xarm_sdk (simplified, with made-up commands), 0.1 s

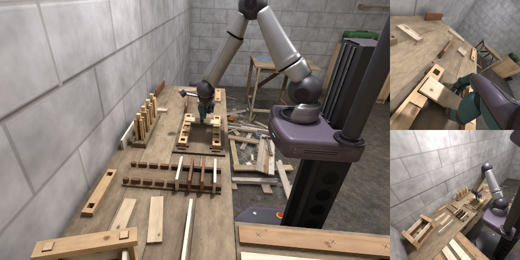R 430 -219 45, 0 -1 -100, -4 -100 1, 37, tips 16 19 124, 25 71 125, 6 72 125, -10 43 56, -22 42 51. Base. Camera 393 834 606, 6 -86 -51, -100 -9 3
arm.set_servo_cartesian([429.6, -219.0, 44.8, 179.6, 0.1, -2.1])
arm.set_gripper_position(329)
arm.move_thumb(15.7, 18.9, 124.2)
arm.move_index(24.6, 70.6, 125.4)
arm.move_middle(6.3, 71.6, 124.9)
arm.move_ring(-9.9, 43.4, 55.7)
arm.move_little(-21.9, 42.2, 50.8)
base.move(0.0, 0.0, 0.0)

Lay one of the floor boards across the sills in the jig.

arm.set_servo_cartesian([430.0, -218.9, 38.3, 179.6, 0.1, -2.0])
arm.set_gripper_position(197)
arm.move_thumb(17.7, 35.0, 121.1)
arm.move_index(23.5, 61.9, 123.5)
arm.move_middle(6.0, 65.9, 123.2)
arm.move_ring(-10.1, 42.8, 55.8)
arm.move_little(-21.5, 42.2, 50.8)
base.move(0.0, -0.1, 0.0)
